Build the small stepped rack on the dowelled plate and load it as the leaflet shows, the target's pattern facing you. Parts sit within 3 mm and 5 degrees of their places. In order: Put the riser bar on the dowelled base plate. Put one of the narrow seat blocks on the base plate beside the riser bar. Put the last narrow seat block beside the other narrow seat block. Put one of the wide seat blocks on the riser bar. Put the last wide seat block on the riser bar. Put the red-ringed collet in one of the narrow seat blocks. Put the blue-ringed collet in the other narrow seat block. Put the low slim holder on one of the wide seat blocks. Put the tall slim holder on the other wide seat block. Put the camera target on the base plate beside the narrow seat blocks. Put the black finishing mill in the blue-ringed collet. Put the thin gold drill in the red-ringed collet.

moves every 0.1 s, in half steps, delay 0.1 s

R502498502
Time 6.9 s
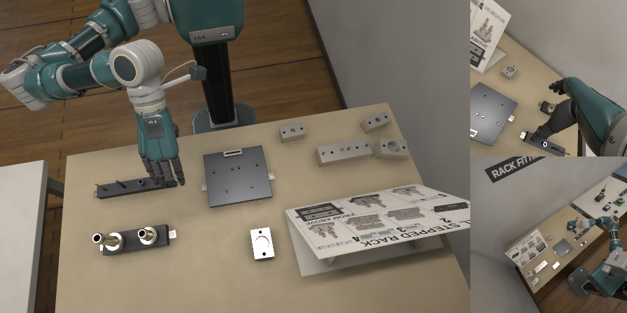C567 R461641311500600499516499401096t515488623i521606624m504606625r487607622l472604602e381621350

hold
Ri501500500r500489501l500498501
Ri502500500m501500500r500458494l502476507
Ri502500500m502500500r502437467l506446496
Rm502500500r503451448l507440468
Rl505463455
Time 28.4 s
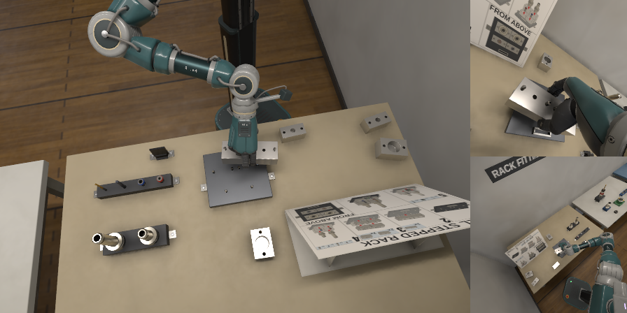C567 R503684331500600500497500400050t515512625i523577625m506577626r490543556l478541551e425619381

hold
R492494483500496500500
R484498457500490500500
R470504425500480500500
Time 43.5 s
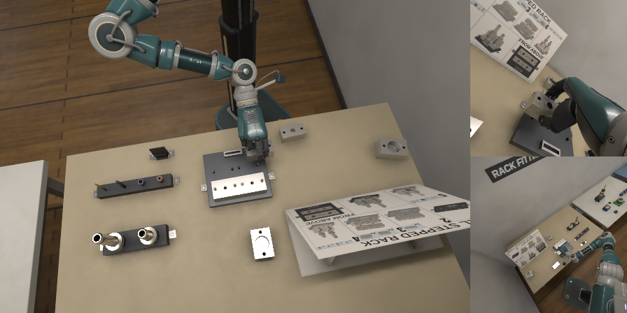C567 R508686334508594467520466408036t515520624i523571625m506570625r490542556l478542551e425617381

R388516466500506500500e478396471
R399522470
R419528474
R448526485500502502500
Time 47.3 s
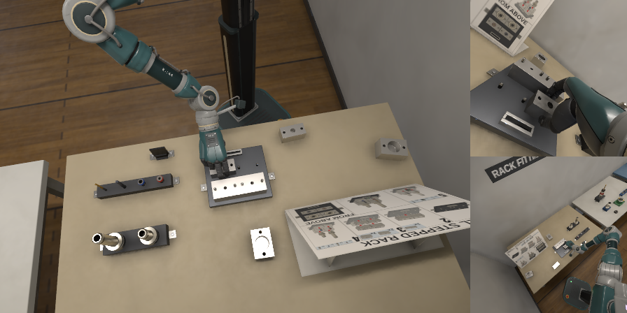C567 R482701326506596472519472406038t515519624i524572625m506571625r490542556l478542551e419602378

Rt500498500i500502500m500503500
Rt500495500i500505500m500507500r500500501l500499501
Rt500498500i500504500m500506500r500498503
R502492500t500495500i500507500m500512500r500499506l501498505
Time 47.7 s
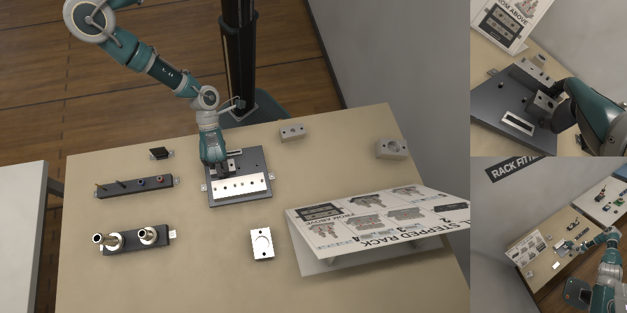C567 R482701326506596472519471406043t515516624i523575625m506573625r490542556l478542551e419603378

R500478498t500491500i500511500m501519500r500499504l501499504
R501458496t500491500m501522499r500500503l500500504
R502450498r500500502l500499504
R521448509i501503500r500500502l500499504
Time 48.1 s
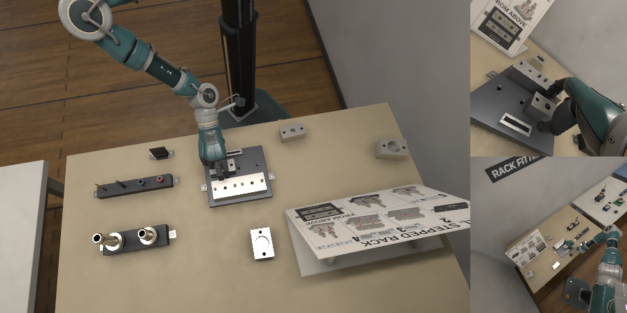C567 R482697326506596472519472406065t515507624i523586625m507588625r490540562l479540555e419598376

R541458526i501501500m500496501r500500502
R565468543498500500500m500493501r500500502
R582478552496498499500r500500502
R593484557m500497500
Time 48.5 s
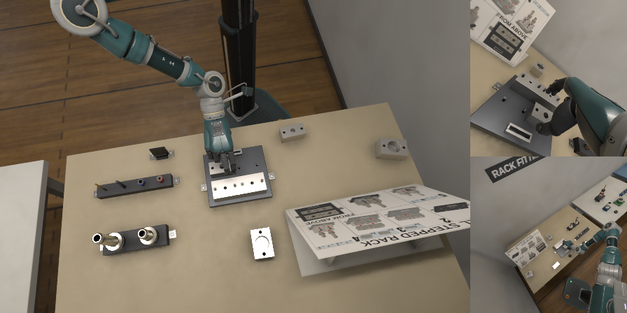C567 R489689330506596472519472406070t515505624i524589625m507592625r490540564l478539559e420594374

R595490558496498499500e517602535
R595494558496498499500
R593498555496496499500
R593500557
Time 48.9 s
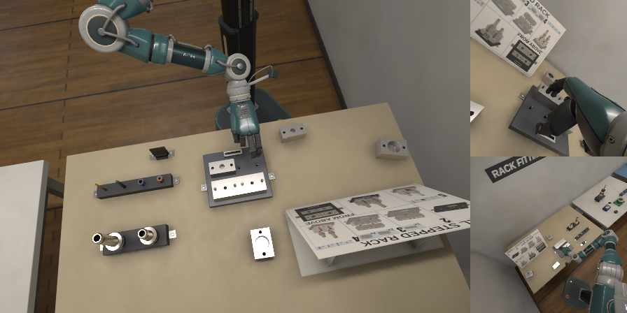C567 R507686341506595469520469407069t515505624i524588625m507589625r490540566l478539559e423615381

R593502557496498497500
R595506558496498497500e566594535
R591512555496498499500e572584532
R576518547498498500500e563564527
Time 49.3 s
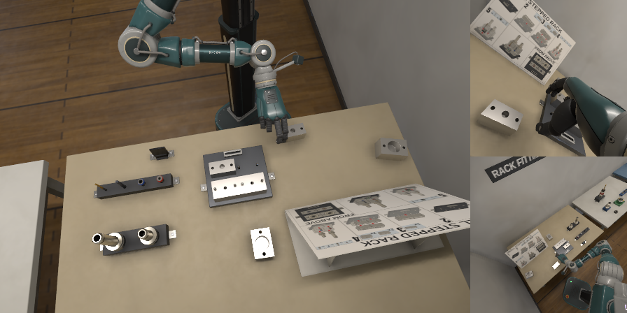C567 R526686352508594468521467408069t515505624i524588625m507589625r490540566l478539559e435636390

R556524536
R531524521
R511518510
hold
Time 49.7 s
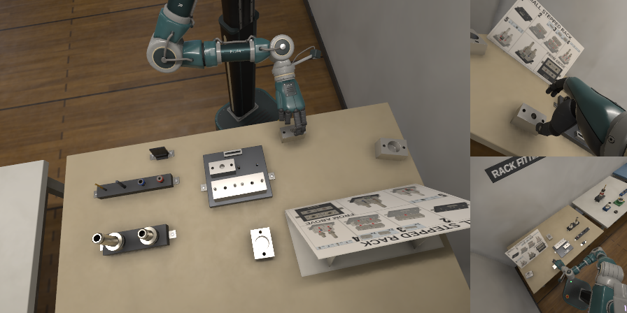C567 R538691359508594467522466409069t515505624i524588625m507589625r490540566l478539559e446647395

R500504502
hold
R502500502
hold
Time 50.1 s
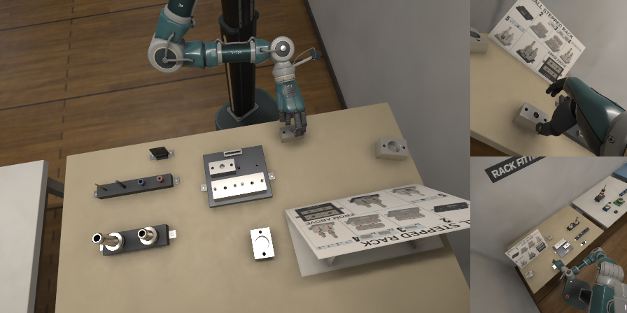C567 R539692359508594467522466409069t515505624i524588625m507589625r490540566l478539559e446647395

hold
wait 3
R501512504498498500500t500505500i500495500m500495500
R501526504t500506500
R501546504t500506500i500495500m500495500
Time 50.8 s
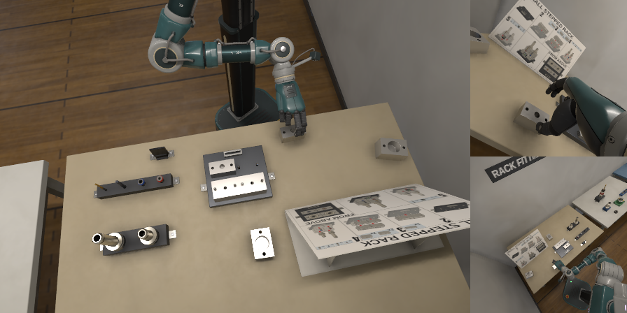C567 R539694360509594467523465409064t515507624i524586625m507586625r490540566l478539559e446647395

R502556502t500505500i500495500m500495500
R501554504t500504500i500495500m500495500
R499538504t500504500i500495500m500495500e504502501
R500520502t500504500i500495500m500495500e501500494
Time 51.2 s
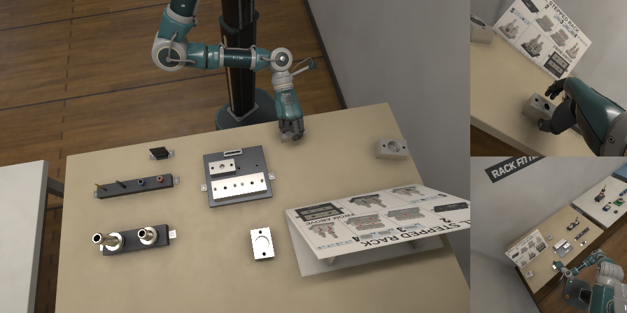C567 R539704360509594466523465409051t515513624i524580625m507580625r490540566l478539559e447649398

Rt500504500i500495500m500495500e499498496
Rt500504500i500495500m500495500
Rt500504500i500495500m500495500
Rt500504500i499500500m499500500
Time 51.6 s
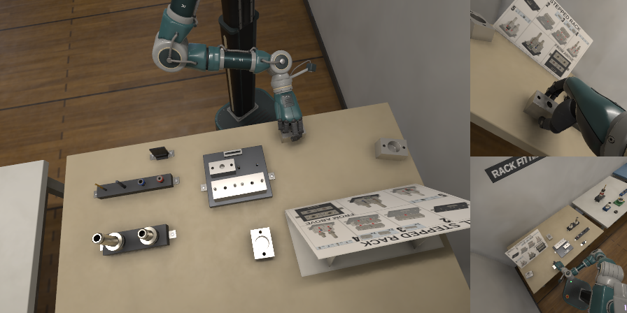C567 R539706359509594466523465409041t515518624i524574626m507574625r490540566l478539559e448649397

Rt500505499i499497499m500498499
Rt502518497i499490498m500492498r500500498l501500498
Rt503529492i499484496m500485495r500500497
Rt503532490i498482496m499484495l501501497
Rt503533489i498482495m499483494r500500497
Rr500500497l501500498
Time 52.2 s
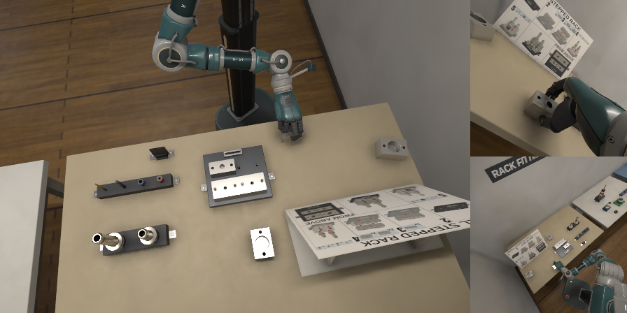C567 R539706360509594467523465409036t515521624i524572625m507572625r490540563l479539557e448649397

R502494502m499484495r500500497l500500498
R502482502i498482496r500500497l500500498
R493468495
R476454481t503534489i498483496r500501497l500501498
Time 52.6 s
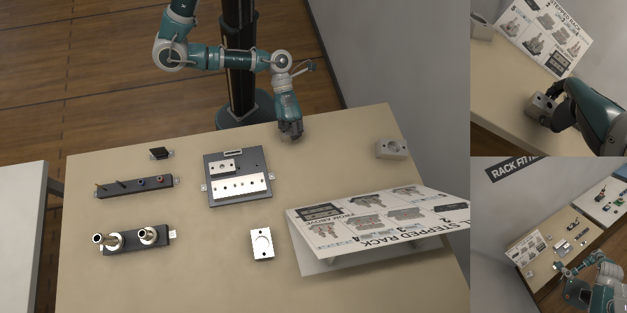C567 R539705360508594467523466409036t515520624i524571625m506571625r490540560l479540554e448649397

R453450463500502500500
R433452446e439436457
R420462436500504500500r499501499l500501498e434422452
R415468430e436414455
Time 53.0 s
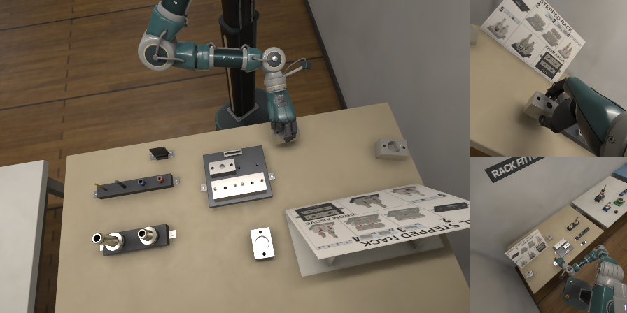C567 R530696353508594467522466409036t515520624i523571625m506571625r491541557l479541552e439641392

R413476429500506500500e441410459
R413480429r500502499e449408463
R422494439498504502500e462420470
R440508453498504502500
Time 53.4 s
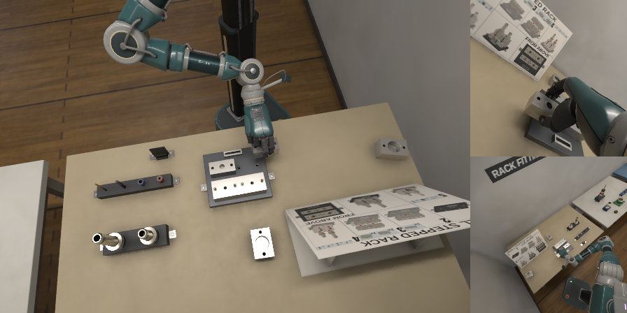C567 R513691338508594467519466408036t514520624i523571625m506571625r490542556l478542551e427624384

R462518470
R484516488
R496508499
hold
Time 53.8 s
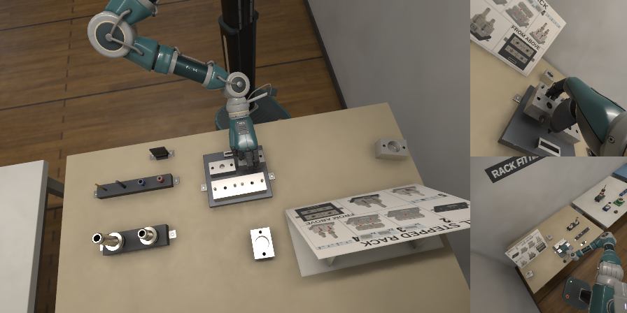C567 R504694330507594466518465408036t514520624i523571625m506571625r490543556l478542551e424618382

hold
hold
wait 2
R498498502502500500500
R494500499506500499500
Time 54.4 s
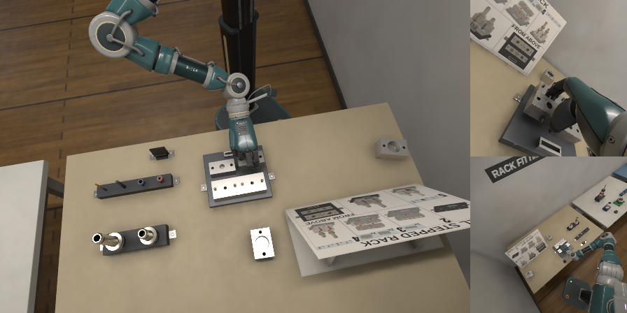C567 R504694330506594466518465408036t514520624i523571625m506571625r490543556l478542551e424618382

R492500497508500499500
R490502497510500499500
R492502499508500499500
R494502499
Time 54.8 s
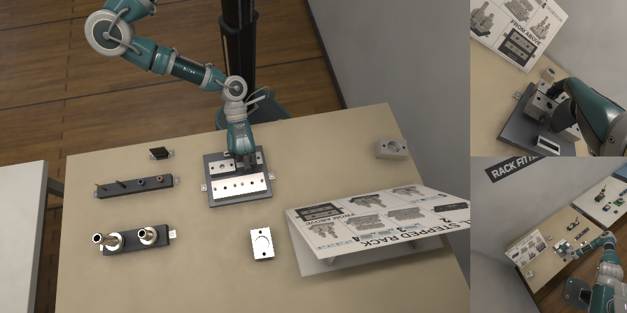C567 R502695329507596472517471406036t514520624i523571625m506571625r490543556l478542551e424615381

R500502502502500500500
R501504504
R501506504
R499508504
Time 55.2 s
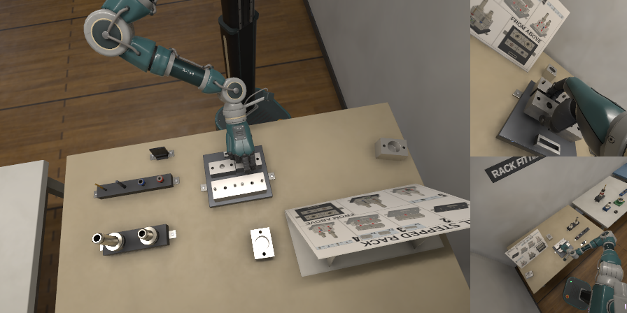C567 R502697329507596473517473405036t514520624i523571625m506571625r490543556l478542551e424615380

R500508502
R500508502
R502506502
R501506504
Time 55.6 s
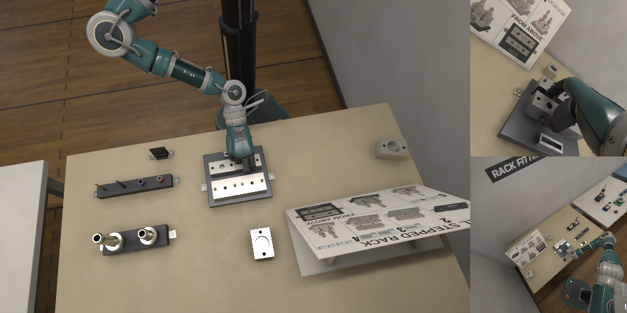C567 R502699329507596473517473405036t514520624i523571625m506571625r490543556l478542551e424617381

R499508504
R499508504
R500510502
R500512502
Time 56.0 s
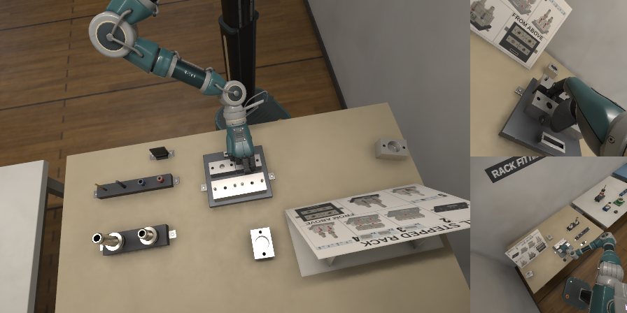C567 R502700330507596473517472406035t514520624i523571625m506571625r490543556l478542551e425618382

R500514502
hold
R502498500500500500500
R500498500
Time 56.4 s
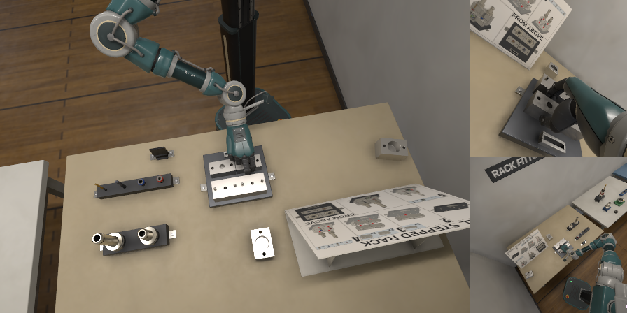C567 R502700330507596472517472406035t514521624i523571625m506571625r490543556l478542551e425619382

hold
hold
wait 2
R500498502502500500500t502529491i499486496m500488496
R500500502t501513498i500494499m500495499
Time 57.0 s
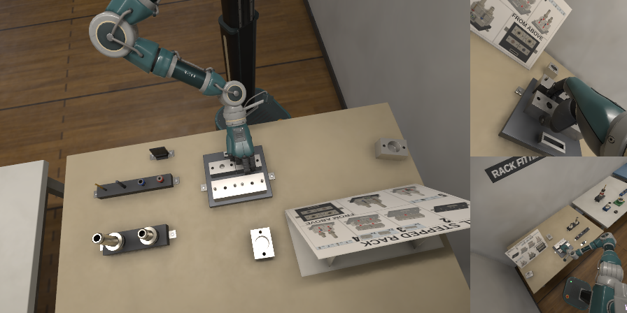C567 R502700329507596472517472406035t514521624i523571625m506571625r490543556l478542551e424618382

Rt500499500i500501500m499500500
R502500502t500499500m500501500
Rt500499500i500502500m500502500
Rt500499500i500502500m500503500
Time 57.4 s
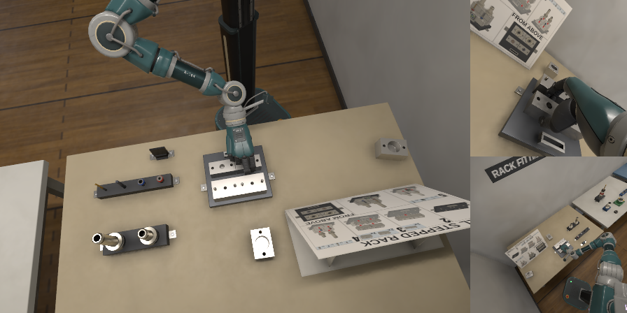C567 R502700329507596473517472405039t514518624i524573626m506572625r490543556l478542551e424618382

Rt500496500i500504500m500505500
Rt500495500i500505500m500509500r500499502l500499501
R502494500m500510500r500498506l500498505
R502480498t501494500i500508500m500517500r500499504l500499504
R500466498t501490500i500512500m500523500r500497504l501498504
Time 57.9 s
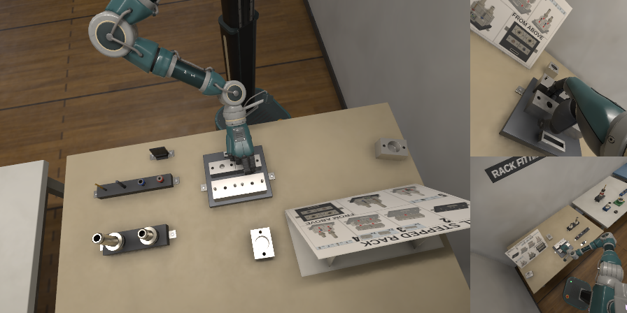C567 R502700330507596473517472405049t514514625i524578626m506576625r490542558l478540552e424618382

R500454500t501486500i500515500m500524499r500498504l501499504
R516448502m501521498l501499504
R543456508502500502500m500501500
R573468510504502503500m500492502r500500502
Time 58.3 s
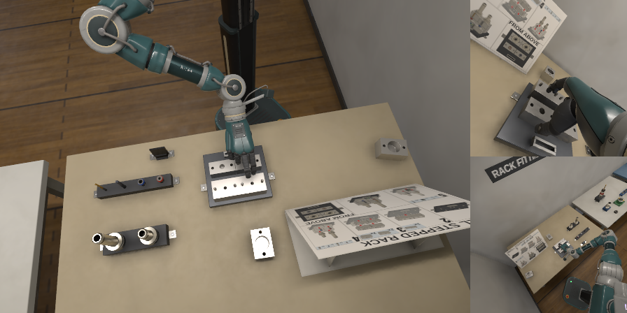C567 R502692329507596473517472405084t515500625i524594626m506604624r490539564l479539558e423612379

R597480514506506501500m500491502
R609488515508508501500m500495501r500501501e577596501
R615492516508508501500m500498500r500501501e593594497
R615494514508508501500e606586495
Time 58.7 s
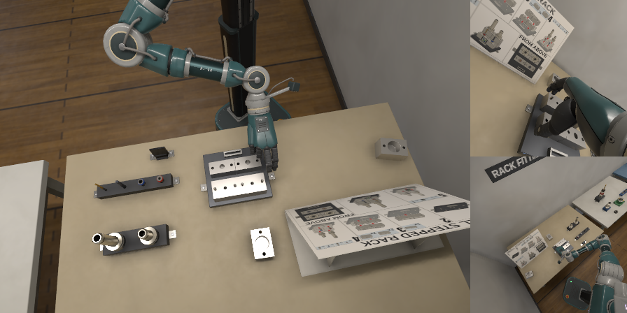C567 R520687332505597477514476404082t515498625i524595626m506596626r490540565l479539559e433627379

R615496514508508501500e614576496
R613496516508510501500e618564496
R611496516508510501500
R611498516508508501500
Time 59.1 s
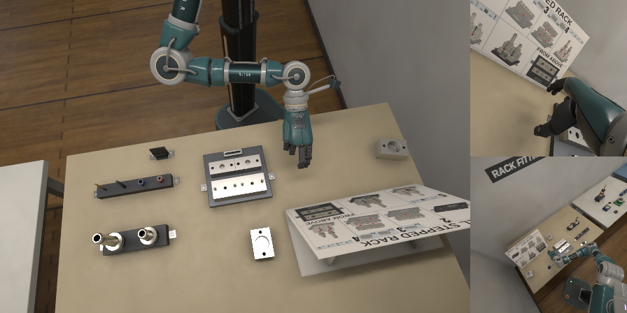C567 R543686334503598482508482402082t515498625i524595626m506595626r490540566l479539559e456643379

R613500516508508501500
R613500516508510501500
R611500516508510501500e623508503
R611502516508508499500e619498502
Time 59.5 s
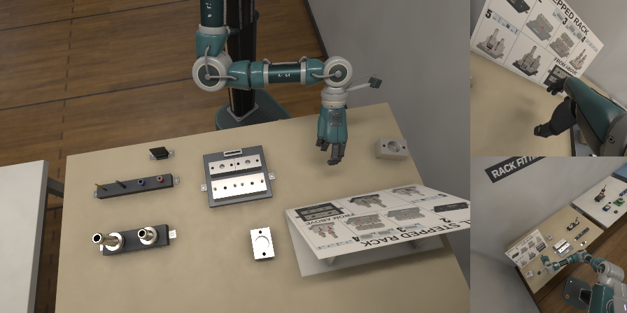C567 R565686337501599488502488401082t515498625i524595626m506595626r490540566l479539559e482650380

R611502514508508499500
R611504516508508499500
R611504516508510499500
R611508516508508499500
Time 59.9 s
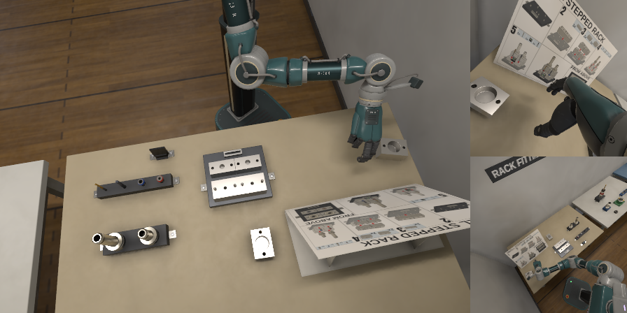C567 R588687340500600494496494400082t515498625i524595626m506595626r490540566l479539559e506649382

R611510517506508499500e617448512
R599516516504506499500e605436501
R577520511e586436494
R550522507e559452494
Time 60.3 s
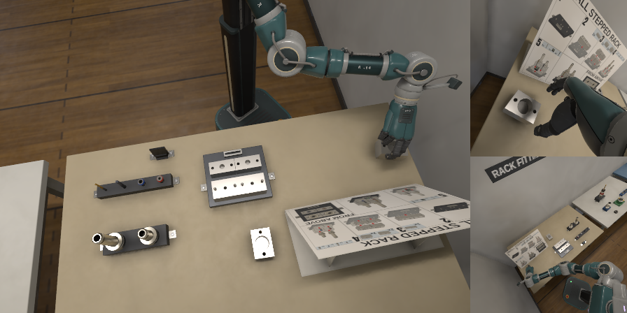C567 R610690343500600499490499401082t515498625i524595626m506595626r490540566l479539559e530639384

R522516505500500500500e531472496
R504510503e512488498
hold
hold
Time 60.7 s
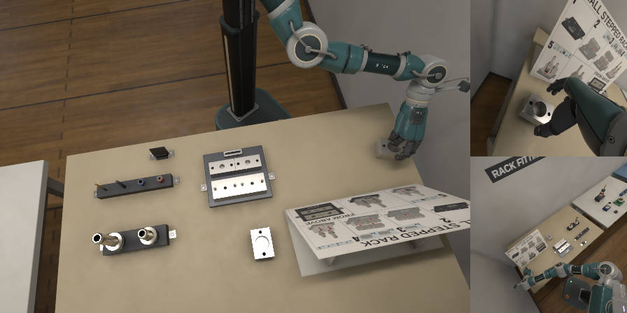C567 R617694343500600500490500401082t515498625i524595626m506595626r490540566l479539559e537633384

hold
hold
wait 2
R500510502t500504500i500496500m500495500
R500522500500502500500e512490504
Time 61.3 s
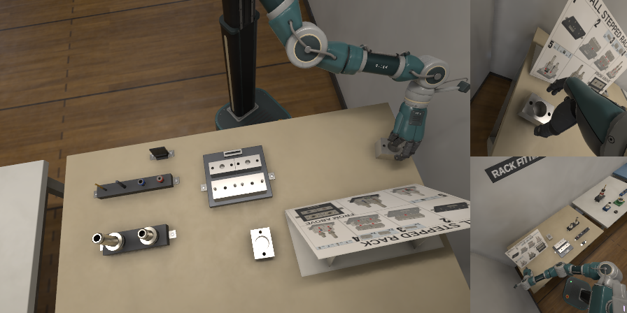C567 R616694343500600500490500401082t515498625i524595626m506595626r490540566l479539559e537633384

R500538500t500504500i500496500m500495500e516486502
R500544500t500504500i500496500m500495500e520484505
R498542502t500504500i500496500m500495500e519488511
R500528502t500504500i500496500m500495500e516488512
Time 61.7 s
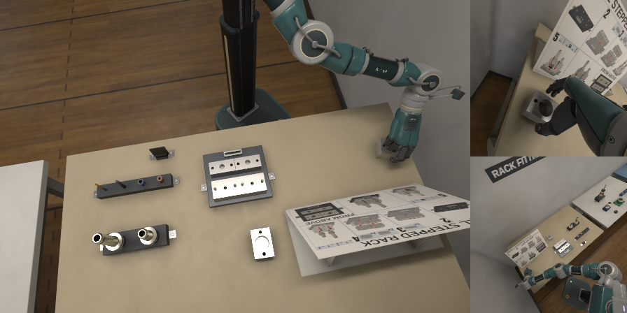C567 R617702343500600500489500401070t515504625i524589626m506588626r490540566l479539559e540631384

R500514502t500504500i500496500m500495500
Rt500504500i500496500m500495500
Rt500504500i500496500m500495500
R497498504t500504500i500496500m500495500
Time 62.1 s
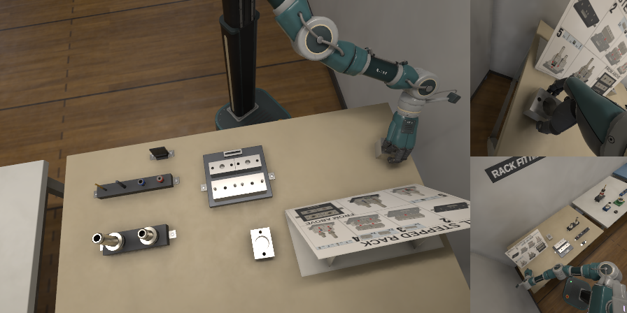C567 R617705343500600500489500401059t515509625i524584626m506582626r490540566l479539559e542630386

Rt500504500i500495500m500495500
Rt500504500i500495500m500500499
Rt499499500i500495500
Rt500507500i500497500m500495499r500500499
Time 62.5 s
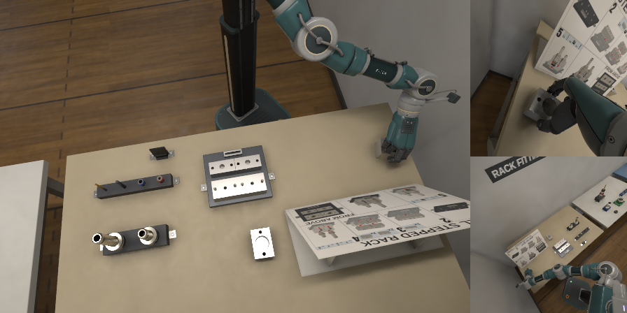C567 R617705343500600500489500401054t516511625i524580626m506580625r490540566l479539559e541630386

Rt501522497i499490499m500487498r500500497l500501498
Rt503537491i498483497m500482495l501500497
Rt503539489i498481496m499481494r500500497l501500497
R500492502t503540488i498479495m499479493r500500497l501500498
